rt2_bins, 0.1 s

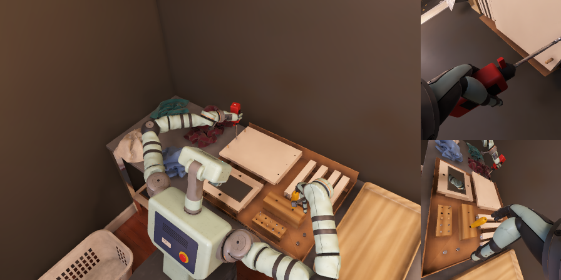R 402 -300 301, 0 0 -100, 70 71 0, 81, tips 13 -11 103, 17 89 104, 4 90 105. L 740 266 242, 92 25 -31, -27 96 -2, 17, tips 9 -17 107, 19 -52 102, 4 -41 99. Base. Camera -333 -604 1373, 50 52 -69, 65 -75 -9

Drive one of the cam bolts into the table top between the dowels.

0 128 128 128 128 128 128 0 128 128 128 128 128 128 128 128 128 128 128 127 128 128 128 248 128 128 128 128 128 128 128 128 128 128 128 128
